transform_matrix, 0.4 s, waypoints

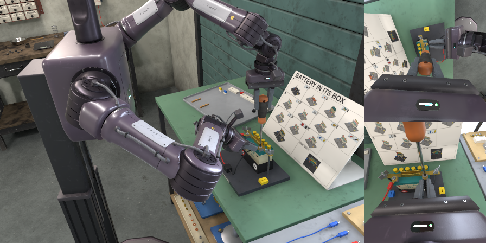R 532 -11 138, 76 21 -62, 27 -96 0, 8. L 564 3 297, 0 1 -100, -100 1 0, 31. Base. Camera 278 -887 814, 1 85 -52, 99 -7 -8
right matrix: 0.593 0.269 0.759 0.532 0.165 -0.963 0.212 -0.011 0.788 0.000 -0.616 0.138; gripper: 0.008
left matrix: -0.014 -1.000 -0.004 0.564 -1.000 0.014 0.006 0.003 -0.006 0.005 -1.000 0.297; gripper: 0.031
base: 0.000 0.000 0.000

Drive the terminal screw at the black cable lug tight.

right matrix: 0.595 0.270 0.757 0.532 0.165 -0.963 0.213 -0.011 0.786 -0.002 -0.618 0.138; gripper: 0.000
left matrix: -0.757 -0.653 0.000 0.569 -0.653 0.757 -0.001 0.001 0.001 -0.001 -1.000 0.293; gripper: 0.022
